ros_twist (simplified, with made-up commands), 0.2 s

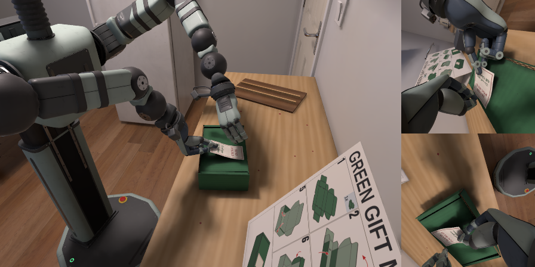R 543 13 960, 82 49 -29, -31 -4 -95, 0, tips 13 31 105, 15 40 104, 5 38 55, -8 35 49. L 597 54 976, 43 11 -90, -33 94 -4, 0, tips 12 -36 103, 19 -42 105, 4 -41 105, -10 -43 102. Base. Camera 741 -467 1399, -35 72 -60, 91 41 -4

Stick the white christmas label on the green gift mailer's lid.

right_twist: {linear: {x: 0.000, y: 0.000, z: 0.000}, angular: {x: 0.00, y: 0.00, z: 0.00}}
right_gripper: {position: 0.000}
right_thumb: {thumb_x: 0.006, thumb_y: 0.002, thumb_z: 0.002}
right_index: {index_x: 0.000, index_y: 0.000, index_z: 0.000}
right_middle: {middle_x: 0.000, middle_y: 0.000, middle_z: 0.000}
right_ring: {ring_x: 0.000, ring_y: 0.000, ring_z: 0.000}
left_twist: {linear: {x: 0.011, y: -0.041, z: -0.048}, angular: {x: 0.00, y: 0.00, z: 0.00}}
left_gripper: {position: 0.000}
left_thumb: {thumb_x: 0.000, thumb_y: 0.000, thumb_z: 0.000}
left_index: {index_x: 0.000, index_y: 0.000, index_z: 0.000}
left_middle: {middle_x: 0.000, middle_y: 0.000, middle_z: 0.000}
left_ring: {ring_x: 0.000, ring_y: 0.000, ring_z: 0.000}
cmd_vel: {linear: {x: 0.000, y: 0.000}, angular: {z: 0.00}}
